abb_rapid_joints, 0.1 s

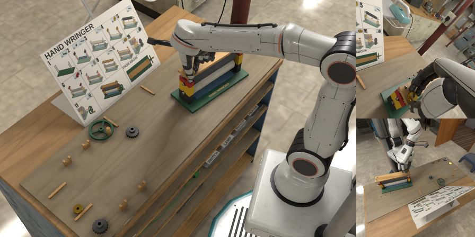R joints 10 -4 114 -62 79 70, 493 -206 191, 0 0 -100, 5 -100 0, 18, tips 15 47 176, 34 86 178, 10 86 177, -14 61 79, -31 60 72. Torso joints 410. Camera 212 754 1172, 20 -59 -78, -94 -33 1
MoveAbsJ [10.2,-4.1,114.2,-62.3,78.6,70.3], vmax, fine, tool0;
g_MoveTo 18.2;
Set_thumb [14.7,46.6,175.9];
Set_index [34.4,86.0,177.6];
Set_middle [9.8,86.2,177.4];
Set_ring [-14.1,60.9,79.4];
Set_little [-31.3,59.6,71.8];
Set_torso [410.2];

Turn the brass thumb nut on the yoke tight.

MoveAbsJ [9.8,-3.1,113.2,-63.0,80.8,71.7], vmax, fine, tool0;
g_MoveTo 4.0;
Set_thumb [33.5,75.2,165.8];
Set_index [31.2,72.1,172.6];
Set_middle [8.3,70.0,170.3];
Set_ring [-14.3,61.4,79.3];
Set_little [-30.5,59.1,72.1];
